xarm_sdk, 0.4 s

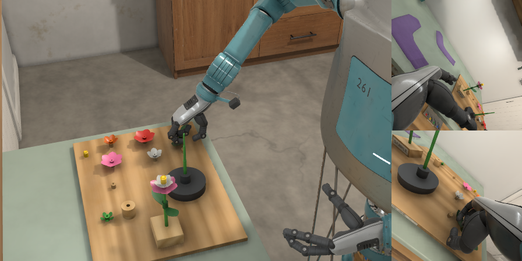R 344 -413 22, 1 5 -100, 99 -16 0, 10, tips 17 29 106, 18 65 108, 7 44 74. L 303 54 180, 31 -95 2, -88 -27 40, 96, tips 15 12 123, 21 -106 124, 4 -106 125. Camera 787 598 924, -33 -72 -62, -90 43 -1
right.set_servo_cartesian([344.1, -413.3, 21.7, 179.8, -3.2, 80.9])
right.set_gripper_position(88)
right.move_thumb(17.3, 29.2, 106.2)
right.move_index(17.5, 64.7, 107.6)
right.move_middle(6.7, 43.5, 74.4)
left.set_servo_cartesian([302.9, 54.3, 180.0, 87.1, -66.5, 20.4])
left.set_gripper_position(850)
left.move_thumb(15.2, 11.9, 123.1)
left.move_index(21.2, -105.6, 124.3)
left.move_middle(4.1, -106.1, 125.3)

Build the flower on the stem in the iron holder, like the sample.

right.set_servo_cartesian([353.5, -441.6, 43.4, 179.9, -3.2, 80.9])
right.set_gripper_position(89)
right.move_thumb(17.2, 29.1, 106.1)
right.move_index(17.3, 64.8, 107.5)
right.move_middle(6.6, 43.5, 74.5)
